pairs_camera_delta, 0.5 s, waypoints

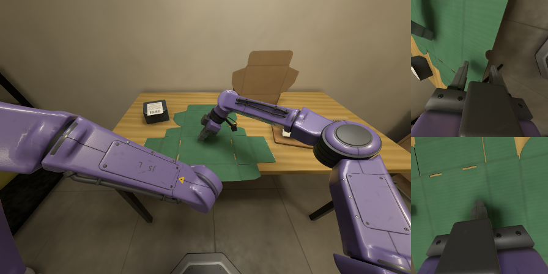R -20 4 632, -50 64 59, -2 -69 73, 0. L -33 147 489, -10 19 98, 2 98 -19, 50. Base. Head -1 43. Camera 455, 0 -73 -68

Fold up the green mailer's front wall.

R: position x=+0 y=+5 z=+4 rotation rx=-0.1 ry=+0.1 rz=-0.1 | L: position x=+1 y=+2 z=+3 rotation rx=-0.1 ry=+0.1 rz=+0.0 | base forward=+0 left=+0 turn_left=+0.0
